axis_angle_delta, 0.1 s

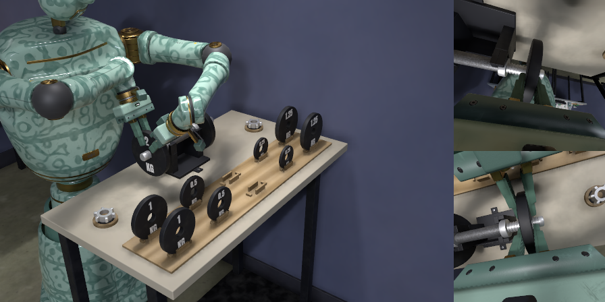R 351 83 129, 38 6 -92, 15 -99 0, 18. L 395 90 120, -68 -11 -73, 15 -99 0, 18. Base. Camera 1492 -661 809, -64 60 -48, 69 72 -2

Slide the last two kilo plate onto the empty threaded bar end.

right position: -0.5 2.2 0.2; rotation: 0.01 -1.00 0.00 1.0; gripper: 0.0
left position: -0.5 2.4 0.3; gripper: 0.0
base: 0.0 0.0 0.0
